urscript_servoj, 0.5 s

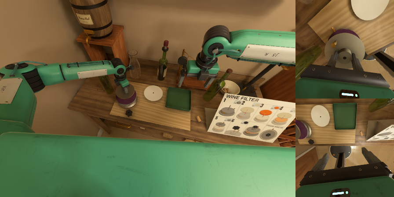R joints 100 49 -100 124 -86 85 -106, 469 -189 387, 0 0 -100, 0 -100 0, 110. L joints 72 38 -97 92 74 -73 4, 591 192 158, 0 0 -100, -80 -59 0, 44. Torso joints 905. Base. Head 3 58. Camera 126 4 801, 52 3 -85, 5 -100 0
servoj([1.7467, 0.8524, -1.7381, 2.1635, -1.4962, 1.4784, -1.8435]) # right
rq_move(0) # right
servoj([1.2539, 0.6626, -1.6857, 1.6144, 1.2943, -1.2740, 0.0740]) # left
rq_move(154) # left
set_torso([0.905])
set_base([0.000, 0.000, 0.0000])
set_head([0.0533, 1.0136])

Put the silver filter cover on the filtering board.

servoj([1.2595, 0.5648, -1.6932, 1.7662, 1.2473, -1.3425, 0.3197]) # left
rq_move(177) # left
set_base([0.000, 0.000, 0.0002])
